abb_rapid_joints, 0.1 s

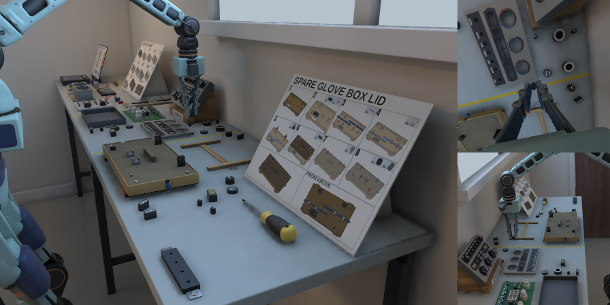R joints -17 51 -7 71 7 57 -82, 633 139 97, 1 2 -100, 100 0 1, 15. Torso joints 417. Base. Camera 143 -1171 422, 41 85 -33, 90 -44 -1
MoveAbsJ [-16.5,50.8,-6.8,71.3,7.3,57.4,-81.5], vmax, fine, tool0;
g_MoveTo 15.0;
Set_torso [416.6];
Set_base [0.0,0.0,0.0];

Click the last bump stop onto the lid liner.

MoveAbsJ [-13.4,44.0,-6.9,84.6,7.0,51.8,-85.7], vmax, fine, tool0;
g_MoveTo 0.1;
Set_base [0.2,-0.2,0.0];
